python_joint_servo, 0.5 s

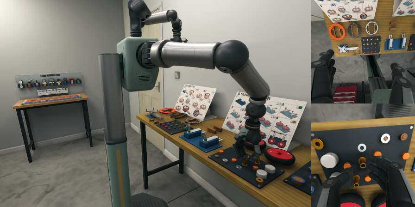R joints 85 73 -116 95 -59 1 12, 432 -466 49, -1 8 -100, -16 98 9, 22, tips 0 -21 145, 23 19 147, 0 19 147, -23 20 146. L joints -19 146 51 110 -82 54 -120, 431 223 529, 0 0 -100, 0 -100 0, 126, tips 0 76 145, 23 -74 147, 0 -74 147, -23 -74 147. Torso joints 870. Base. Camera -208 -980 495, 34 91 -24, 93 -36 -3
right.servo_j([1.488, 1.269, -2.019, 1.658, -1.026, 0.013, 0.217])
right.gripper.move(0.022)
right.move_thumb(0.000, -0.021, 0.145)
right.move_index(0.023, 0.019, 0.147)
right.move_middle(0.000, 0.019, 0.147)
right.move_ring(-0.023, 0.020, 0.146)
left.servo_j([-0.340, 2.555, 0.895, 1.917, -1.434, 0.937, -2.100])
left.gripper.move(0.126)
left.move_thumb(0.000, 0.076, 0.145)
left.move_index(0.023, -0.074, 0.147)
left.move_middle(0.000, -0.074, 0.147)
left.move_ring(-0.023, -0.074, 0.147)
torso.move(0.870)
base.move(0.000, 0.000, 0.000)

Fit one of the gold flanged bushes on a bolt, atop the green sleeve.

right.servo_j([1.474, 1.241, -2.066, 1.630, -0.963, 0.016, 0.220])
right.gripper.move(0.000)
right.move_thumb(0.000, -0.013, 0.143)
right.move_index(0.023, 0.012, 0.145)
right.move_middle(0.000, 0.012, 0.146)
right.move_ring(-0.023, 0.014, 0.146)
left.servo_j([-0.340, 2.554, 0.895, 1.920, -1.433, 0.936, -2.098])
